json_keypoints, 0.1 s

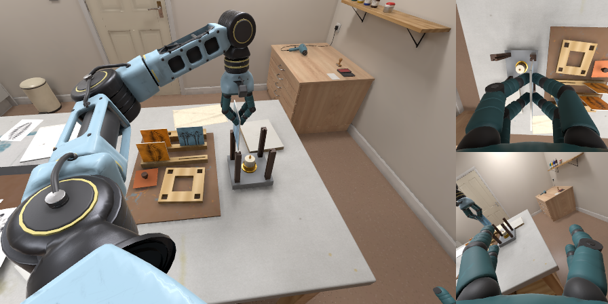R 425 -168 246, 72 68 -16, 57 -70 -43, 112, tips 19 -66 131, 19 66 131, -19 66 131, -19 -66 131. L 479 386 273, -3 -8 -100, -79 62 -3, 0, tips 19 5 130, 19 -7 130, -19 -7 131, -19 6 131. Base. Head 45 45. Camera 111 58 622, 50 50 -70, 70 -71 0
{"right": {"points": [338.6, -249.6, 265.0, 387.2, -122.0, 274.2, 462.1, -214.3, 217.7], "thumb": [18.6, -65.8, 131.2], "index": [18.6, 65.7, 131.2], "middle": [-18.6, 65.7, 131.2], "ring": [-18.6, -65.7, 131.2]}, "left": {"points": [482.6, 396.0, 392.4, 471.4, 392.0, 272.6, 487.1, 379.7, 273.2], "thumb": [18.8, 5.1, 130.0], "index": [18.6, -7.5, 130.2], "middle": [-18.6, -6.9, 130.8], "ring": [-18.6, 5.6, 130.5]}, "base": [0.0, 0.0, 0.000], "head": [0.780, 0.779]}

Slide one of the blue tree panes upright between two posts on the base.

{"right": {"points": [338.6, -249.8, 264.8, 387.2, -122.2, 274.1, 462.2, -214.5, 217.6]}, "left": {"points": [481.2, 395.2, 386.2, 470.3, 391.5, 266.3, 486.2, 378.9, 267.0], "thumb": [18.8, -15.1, 118.7], "index": [18.6, 23.4, 108.3], "middle": [-18.6, 25.7, 107.1], "ring": [-18.6, -25.4, 107.5]}, "base": [0.0, 0.2, 0.000], "head": [0.779, 0.779]}
